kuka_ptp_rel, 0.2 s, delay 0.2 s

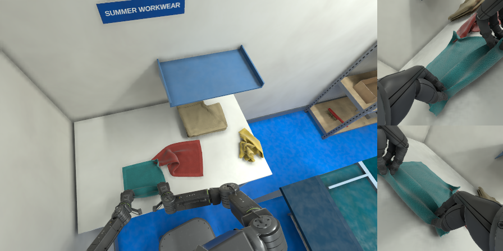R joints 30 12 -82 85 -10 -70 92, 433 39 22, 8 8 -99, 99 -9 8, 4, tips 15 29 105, 19 45 106, 3 45 105, -11 40 103, -24 40 92. L joints 32 49 -77 93 8 -31 65, 469 194 23, 6 -8 -100, -96 28 -8, 0, tips 12 -31 106, 18 -44 106, 4 -43 105, -11 -39 102, -23 -40 92. Torso joints 871. Base. Camera 213 36 1214, 40 -25 -88, -43 -90 6

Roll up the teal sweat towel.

R: PTP_REL {A1 1.08, A2 0.20, A3 1.90, A4 0.31, A5 5.27, A6 -0.52, A7 -2.69}
R: GRIP(0.0)
R: SET_index({index_x 0.1, index_y 0.9, index_z 1.0})
L: PTP_REL {A1 4.10, A2 -0.46, A3 -2.27, A4 -0.43, A5 7.87, A6 -2.39, A7 -4.15}
L: GRIP(0.0)
